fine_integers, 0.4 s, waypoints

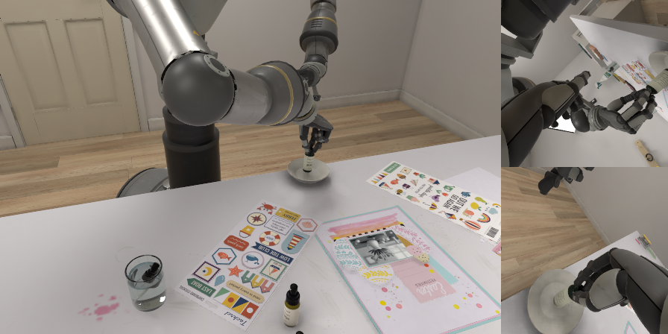R 386 14 837, 0 0 -100, 37 93 0, 4, tips 12 30 104, 20 48 105, 4 47 105, -8 36 47, -18 35 42. L 339 101 932, 70 -71 0, 71 70 0, 0, tips 54 -81 67, 19 -68 88, 4 -71 93, -11 -65 88, -27 -57 77. Camera 635 -760 1293, -40 74 -54, 88 48 0
38586,1357,83703,5982,30833,-25,427,1250,3043,10427,2043,4770,10500,423,4689,10471,-806,3567,4730,-1818,3489,4247,33948,10056,93225,6130,14802,-6193,0,5419,-8051,6734,1924,-6792,8786,413,-7070,9341,-1146,-6521,8845,-2657,-5748,7653

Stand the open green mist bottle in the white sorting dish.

38585,1366,82104,5992,30833,-36,0,1345,4299,10010,1896,4264,10287,427,3984,10115,-819,3508,4796,-1764,3413,4308,33946,10068,93213,6129,14804,-6192,0,5359,-8027,6739,1922,-6797,8781,387,-7051,9377,-1112,-6435,8874,-2711,-5757,7659
